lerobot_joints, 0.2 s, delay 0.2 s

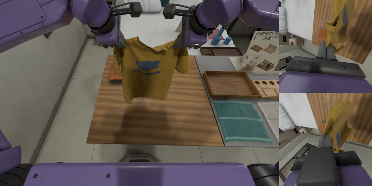R joints 151 46 58 115 85 78 -50, 501 -140 458, 53 13 -84, -85 2 -53, 3. L joints 117 41 94 111 62 97 -51, 503 64 458, 51 -22 -83, -85 2 -53, 7. Torso joints 799. Base. Head 0 57. Camera 120 0 721, 54 0 -84, 0 -100 0
{"right_j1.pos": 150.6, "right_j2.pos": 45.9, "right_j3.pos": 58.2, "right_j4.pos": 115.4, "right_j5.pos": 85.2, "right_j6.pos": 78.3, "right_j7.pos": -50.3, "right_grip.pos": 3, "left_j1.pos": 117.2, "left_j2.pos": 40.6, "left_j3.pos": 94.3, "left_j4.pos": 110.6, "left_j5.pos": 62.2, "left_j6.pos": 96.8, "left_j7.pos": -50.9, "left_grip.pos": 7, "t1.pos": 798.7, "forward.pos": 0.0, "left.pos": 0.0, "turn_left.pos": 0.0, "pan.pos": -0.1, "tilt.pos": 57.3}

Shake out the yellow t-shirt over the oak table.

{"right_j1.pos": 150.6, "right_j2.pos": 46.0, "right_j3.pos": 58.1, "right_j4.pos": 115.7, "right_j5.pos": 85.0, "right_j6.pos": 78.1, "right_j7.pos": -50.1, "right_grip.pos": 3, "left_j1.pos": 116.9, "left_j2.pos": 40.6, "left_j3.pos": 94.5, "left_j4.pos": 110.9, "left_j5.pos": 61.8, "left_j6.pos": 96.9, "left_j7.pos": -50.7, "left_grip.pos": 8, "t1.pos": 755.6, "forward.pos": 0.0, "left.pos": 0.0, "turn_left.pos": 0.0, "pan.pos": -0.1, "tilt.pos": 57.2}
